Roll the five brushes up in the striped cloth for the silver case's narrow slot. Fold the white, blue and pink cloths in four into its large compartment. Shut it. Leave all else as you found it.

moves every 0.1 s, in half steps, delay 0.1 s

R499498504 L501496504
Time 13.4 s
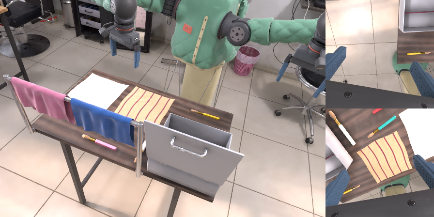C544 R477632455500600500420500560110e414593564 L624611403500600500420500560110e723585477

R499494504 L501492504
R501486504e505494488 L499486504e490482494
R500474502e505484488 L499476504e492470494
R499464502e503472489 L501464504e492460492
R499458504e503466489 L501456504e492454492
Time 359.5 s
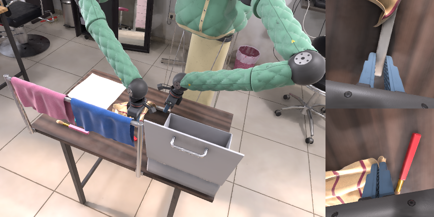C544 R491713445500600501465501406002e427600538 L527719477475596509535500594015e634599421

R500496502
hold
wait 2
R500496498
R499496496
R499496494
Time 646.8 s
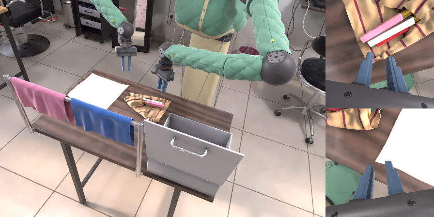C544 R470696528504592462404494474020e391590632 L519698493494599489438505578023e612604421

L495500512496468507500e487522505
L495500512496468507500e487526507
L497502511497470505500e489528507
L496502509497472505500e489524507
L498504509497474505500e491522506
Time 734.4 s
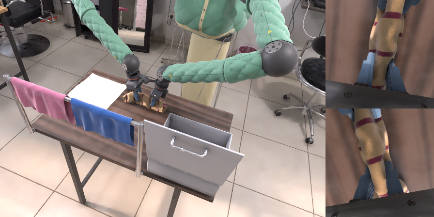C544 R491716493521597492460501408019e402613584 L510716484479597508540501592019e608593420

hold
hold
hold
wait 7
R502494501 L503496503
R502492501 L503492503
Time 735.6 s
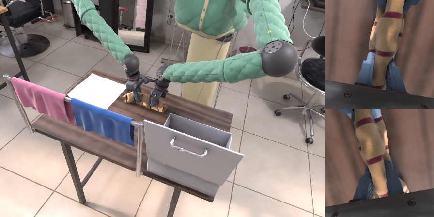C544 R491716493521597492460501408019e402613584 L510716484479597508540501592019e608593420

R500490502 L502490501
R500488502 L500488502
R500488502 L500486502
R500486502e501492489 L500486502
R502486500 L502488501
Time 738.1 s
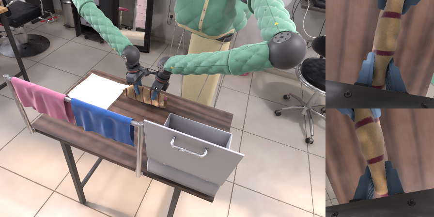C544 R491704493521597492460501408019e400607585 L510704484479597508540501592019e610584419

R500488502 L501488504
R500490502 L500490502
hold
hold
hold
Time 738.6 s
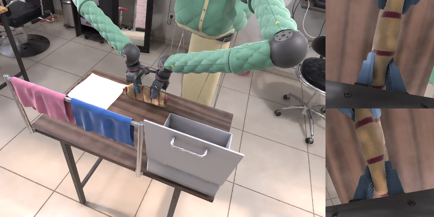C544 R491702493521597492460501408019e400606585 L510702484479597508540501592019e611583419

hold
hold
hold
hold
hold
hold
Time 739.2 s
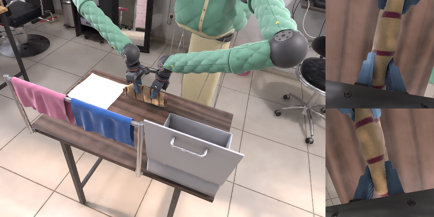C544 R491702493521597492460501408019e400606585 L510702484479597508540501592019e611583419

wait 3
R502488501 L503488503
R502480501 L503480503
R502472500 L502472501
R502468500 L504468499
R503466497e499480490 L503466497500500500500
R505462495e501480487 L505462497
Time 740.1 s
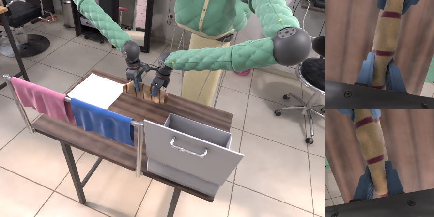C544 R491698492522597492460501408019e399603586 L511698484479597508540501592019e612580419

R507460494 L507460496
R508460492 L509458494
R513456486 L514458488
R520456480500498500500 L518456481500500500500e525470502
R526456473 L525456475e537466501
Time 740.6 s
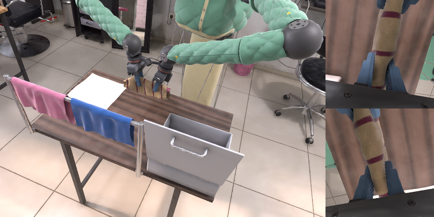C544 R493688490522597492460501408019e399598583 L513688482479597508540502592019e618573419

R528458466 L531456467500498500500e548470502
R534464462 L534464464e550480504
R534472462 L534472464e550484504
R534482464 L535482466e547492505
R534484462 L534484464e551500506
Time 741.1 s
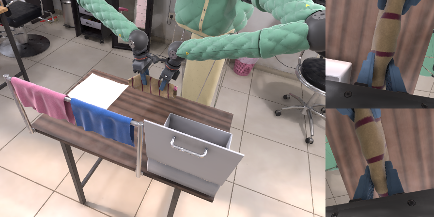C544 R501678481521597492461501408019e403594573 L520678473479597507539501592019e632566420

R534488462500498500500 L534488464e557514504
R536490462 L536488462e566530506
R538490461 L538490461
R538492461 L540494463
R537488460498500500500e534500446 L538488461500498500500
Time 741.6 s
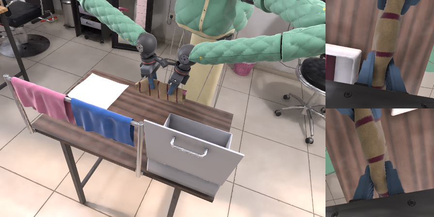C544 R510676470521597493462502408019e410594560 L530676462479597508539501592019e650568422

R537492460 L538492463
R539492459 L542492460
R540494461 L540494461
R539494459500498500500 L540494461
R538496461 L538496463e543514514
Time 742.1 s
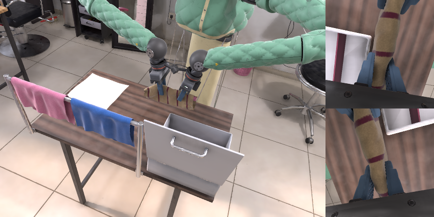C544 R519675460521597492462501408019e418594547 L539674452478597507538501593019e665569426

R538496461 L538498461e545526515
R540496461e541506452 L540498461e546526517
R539496459e543504452 L540496463
R537496460 L540496461
R539496459 L540496461500498498500
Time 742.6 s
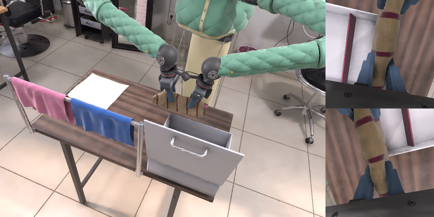C544 R531674448521597493462502407019e428595535 L551674440478597508538501593019e680573431

R540498461498498500500 L540498463
R538498461 L538496463
R536498464 L538498463
R535498466e546510461 L535498466e523502509
R531500467e544508464 L531500469500500500500e516500506
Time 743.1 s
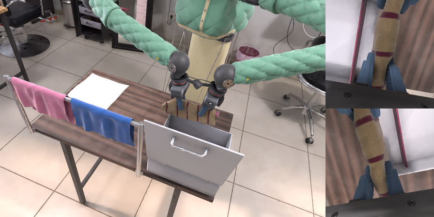C544 R542675437521597493463501407019e439597525 L562675429479598507537501593019e691575437

R529508470e545516466 L529508470e513504503
R528518472e544524470 L528520474e509510502
R520524480e536524478 L520526482500500500500e496510501
R514526488 L514526490e490510494
R505526497 L506524499e483508490
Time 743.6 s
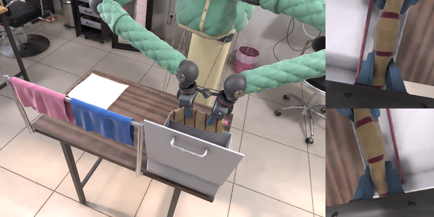C544 R549679428521598493463501407019e448599519 L569679421479597507536501593019e696576440

R500524500 L500524502
R499524502500498500500 L499524504
R499524504 L501524504
R501520504 L501520504
R500518502 L501516504
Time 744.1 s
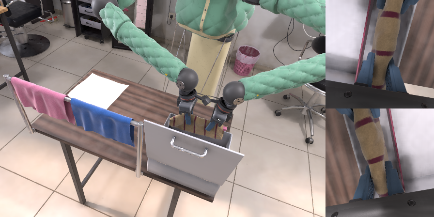C544 R550686428521597493464501407019e450603518 L570686420479597507536501593019e694578439

R500514502 L499512504
R499510502 L499510504
R499504502
L501500504
hold
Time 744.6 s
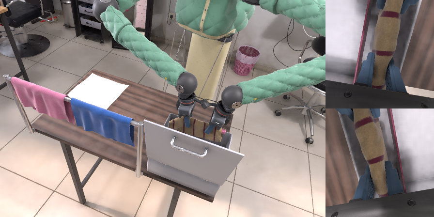C544 R550691428521597493464501407019e450606518 L570690420479597507536501593019e693579438

hold
hold
hold
hold
R500500502 L499498502
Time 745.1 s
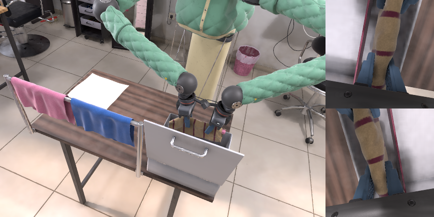C544 R550691428521597493464501407019e451606518 L570691420479597507536501593019e693579438

R500504502 L499502502
R499508502 L501508504
R499510502 L501512504
R499512502 L500514502
R500516502 L500514502
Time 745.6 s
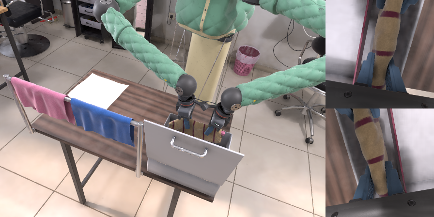C544 R550693428521597493464501407019e451607518 L570693420479597507536501593019e692580438

R500518502 L499516502
R499516502 L499518504
R498518500 L499518504
R498518500 L499516502
R499518502e515516494 L500516502
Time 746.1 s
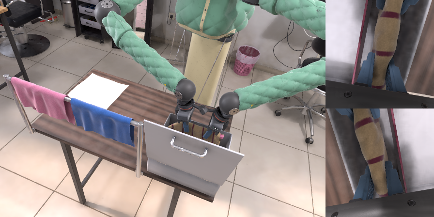C544 R550699427521597493464501407019e452611518 L570699420479597507536501593019e690581436

R499516502e513514495 L500516502
R500516502e515516494 L500516502
R500516500 L500516502
R498516500 L500518502
R498518500 L499518502
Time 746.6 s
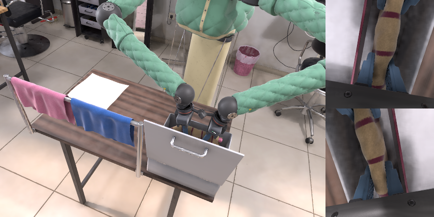C544 R550704427521597493464501407019e453613518 L570704419479597507536501593019e688584435

R499518502 L499518502
R499516502 L499516502
R500514500 L500514502
R500512500 L500512502
R498510500 L500510502
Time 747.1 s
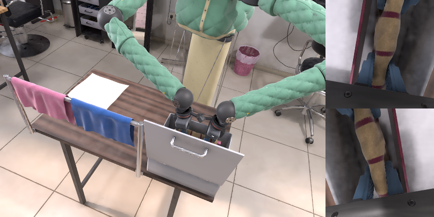C544 R550709427521597493464501407019e455616518 L570709419479597507536501593019e686586434

R498508500 L500506502
R500504500 L500504502
R500502502 L499502502
L499500504
hold
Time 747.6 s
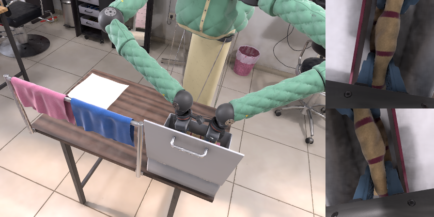C544 R550712426521597493464501407019e455618518 L569712419479597507536501593019e685587434

hold
hold
hold
hold
hold
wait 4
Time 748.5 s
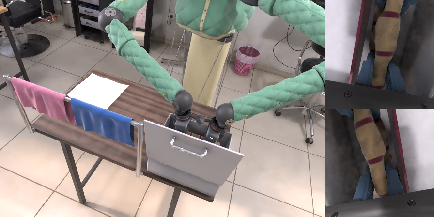C544 R550712426521597493464501407019e455618518 L569712419479597507536501593019e685587434

hold
hold
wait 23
R499498502500500500513 L500498502500500500513
L501498504
hold
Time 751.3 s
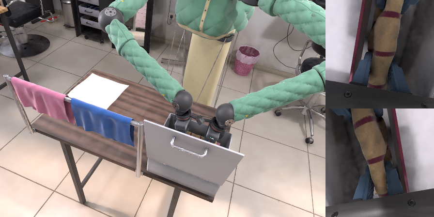C544 R549712426521597493464501407019e455618518 L570712419478597507536501593032e685587434

R501496504
hold
hold
hold
hold
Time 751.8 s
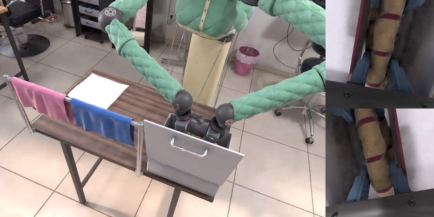C544 R549712426521597493464501407032e455618518 L570712419478597507536501593032e685587434

hold
hold
hold
hold
hold
hold
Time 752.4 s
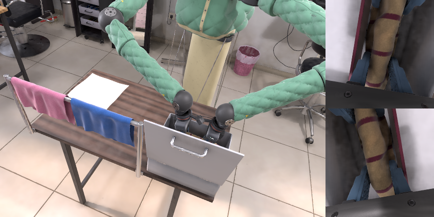C544 R549712426521597493464501407032e455618518 L570712419478597507536501593032e685587434

hold
hold
hold
hold
hold
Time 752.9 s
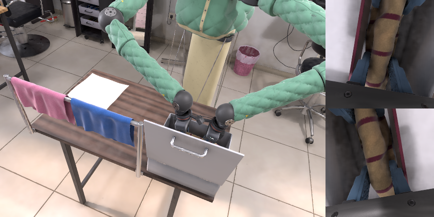C544 R549712426521597493464501407032e455618518 L570712419478597507536501593032e685587434

hold
hold
hold
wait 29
R501498504 L499498504
L500498506e493514498
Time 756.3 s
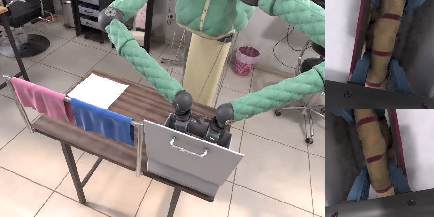C544 R549712426521597493464501407032e455618518 L570712419478597507536501593032e685587434

R501498506 Le496516499
hold
hold
hold
hold
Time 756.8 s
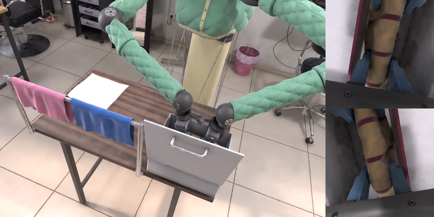C544 R550712427521597493464501407032e455618519 L570712419478597507536501593032e685588434

hold
hold
hold
hold
R497496505 L499496504
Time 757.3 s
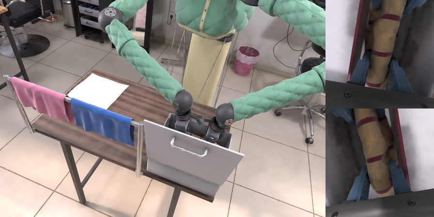C544 R550712427521597493464501407032e455618519 L570712419478597507536501593032e686588434

hold
hold
hold
hold
hold
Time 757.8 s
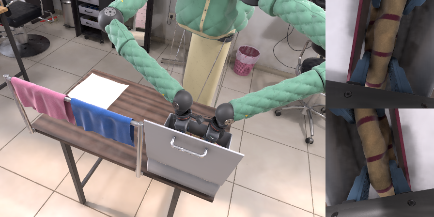C544 R549712427521597493464501407032e455618519 L569712420478597507536501593032e685588434

hold
hold
hold
hold
hold
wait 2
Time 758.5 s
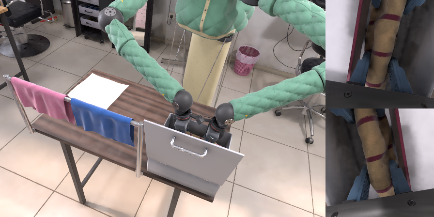C544 R549712427521597493464501407032e455618519 L569712420478597507536501593032e685588434

hold
hold
hold
hold
hold
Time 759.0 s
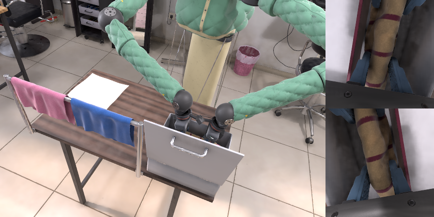C544 R549712427521597493464501407032e455618519 L569712420478597507536501593032e685588434

hold
hold
hold
hold
hold
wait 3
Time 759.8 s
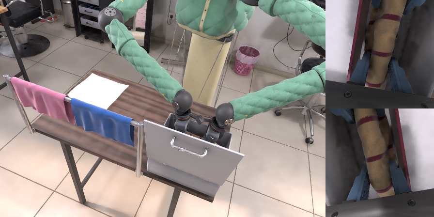C544 R549712427521597493464501407032e455618519 L569712420478597507536501593032e685588434

hold
hold
hold
hold
hold
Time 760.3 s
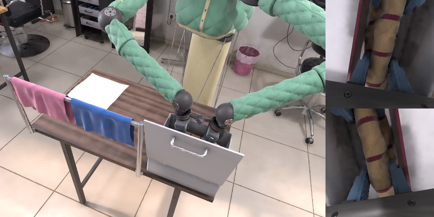C544 R549712427521597493464501407032e455618519 L569712420478597507536501593032e685588434

hold
hold
hold
hold
hold
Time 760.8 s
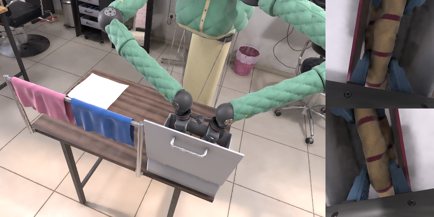C544 R549712427521597493464501407032e455618519 L569712420478597507536501593032e685588434

hold
R501492506498500500510 L501492506500500500510
R502486508 L502486508
R501478506 L502478508
R499474504 L500474506
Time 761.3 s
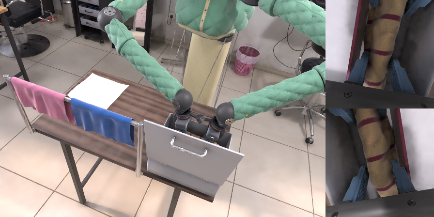C544 R550711428521597493464501407042e454618519 L570711420478597507536501593042e686588435

R499470502e504488493 L499470504
R499468502e504488493 L499470502
R499468502e506490492 L500468502
R499470504 L500468502
R497470503 L504470501
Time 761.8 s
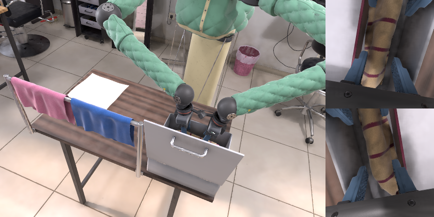C544 R550704428521597493464501407042e453613519 L570704420478597507536501593042e689586436

R493472506 L508474500
R487474507 L512474499
R484474508 L516474498
R480476511 L519476495
R478478512 L521478495
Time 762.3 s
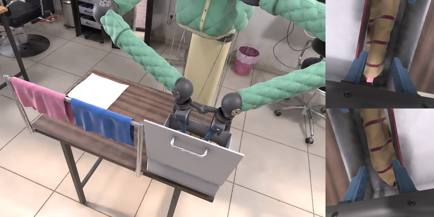C544 R547698428521597492464500407042e449610520 L572698419478597507536501593042e694584439

R478482512 L519482495
R482484509 L517484496
R485488508 L514488498
R489490507 L510490499
R493494506 L506494500
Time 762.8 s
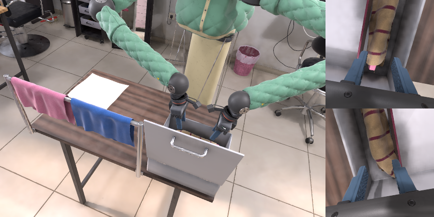C544 R542694430521597493464501407042e445608523 L577694418478597507536501593042e699583442

Re509502494
hold
hold
R507498502504500499460 L496498507501500498460
R515500502506500499460 L492498510503500497460
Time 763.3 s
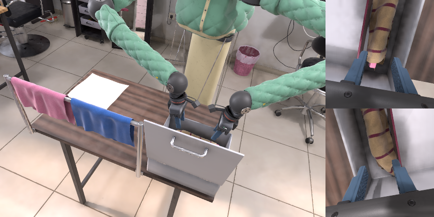C544 R541693431521597493464501407042e444607523 L578693417478597507536501593042e700583443

R521502503508500498460 L487500514507500496462
R523504502510500498468 L486504516509500494500
R526508504510500498500 L486508518511500493500
R524512506512500497500 L490510519511500493500
R519514510512500499500 L494512518511500493500
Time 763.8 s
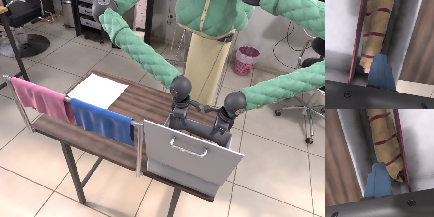C544 R547695431523597500464509407000e449609520 L575695420483598514536493593000e694584439

R516516513512498499500 L497514519511500493500
R510520514 L501518518509500494500
R506524515504500499500e519520493 L503522518505500497500
R504528516 L504528516e476508488
R503530514 L505532513
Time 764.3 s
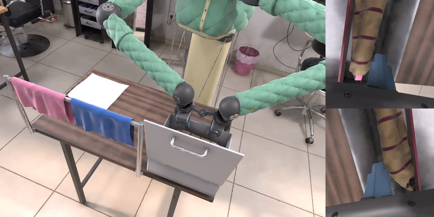C544 R550700433524597508465517408000e454614518 L574700424488597522535484592000e690586436

R502528510 L502530510
R501524506 L502526508
R500516502 L501516504
R499510502 L501512504
hold
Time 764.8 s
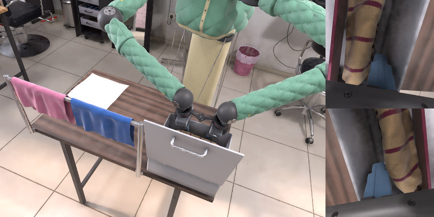C544 R551709435524597509465517408000e455618519 L575708426488597522535483592000e687587435

hold
hold
hold
hold
hold
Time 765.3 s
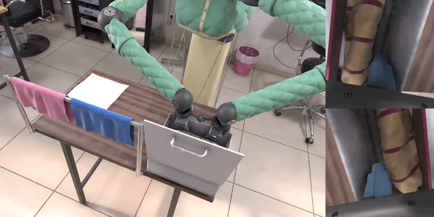C544 R551709435524597509465517408000e455618519 L575709426488597522535483592000e687588435

R500496500 L498498500
R500496498 L498496499
R497498495 L497496495
R496498493 L496496493
R496496491 L496496491
R496496491 L496496491
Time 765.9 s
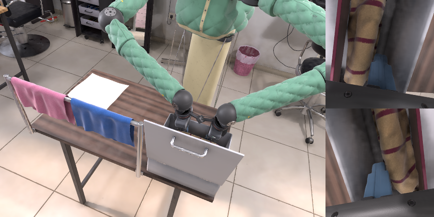C544 R550709434524597509465517408000e455619518 L575709425488597522535483592000e686588435

R496496491 L496496491
R496496493 L496496493
R496496493 L496496491
R494498491 L496496491
R494498491e520502489 L496496493
